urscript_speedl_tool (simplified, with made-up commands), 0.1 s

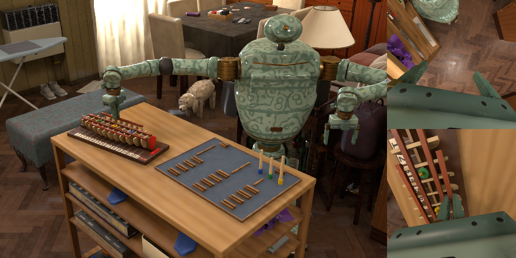R -380 902 1852, 0 100 0, 56 1 83, 9. L 632 921 1626, 0 100 0, 100 0 0, 110. Base. Camera 1016, 0 47 88, 100 1 0

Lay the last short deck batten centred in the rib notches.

right: speedl(in_tool([-0.009, 0.003, 0.040, -0.05, -0.08, 0.00]), a=5)
right: rq_move(255)
left: speedl(in_tool([0.000, 0.000, 0.000, 0.00, 0.00, 0.00]), a=5)
left: rq_move(0)
set_base([0.000, 0.000, 0.00])
